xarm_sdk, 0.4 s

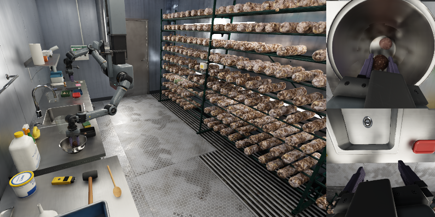R 435 -385 1269, 0 0 -100, 0 -100 0, 94. L 625 482 960, 6 17 -98, 93 -36 0, 39. Base. Camera 753 1861 1823, -54 -74 -41, -81 58 2
right.set_servo_cartesian([434.7, -384.7, 1268.8, 180.0, 0.0, 0.0])
right.set_gripper_position(850)
left.set_servo_cartesian([624.6, 481.9, 960.4, -179.8, -10.6, 69.1])
left.set_gripper_position(351)
base.move(0.0, 0.0, 0.0)

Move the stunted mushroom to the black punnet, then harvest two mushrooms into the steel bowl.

right.set_servo_cartesian([434.6, -384.7, 1268.8, 180.0, 0.0, 0.0])
left.set_servo_cartesian([626.0, 486.1, 936.2, -180.0, -10.2, 69.1])
left.set_gripper_position(336)
base.move(-0.1, 0.2, 0.0)
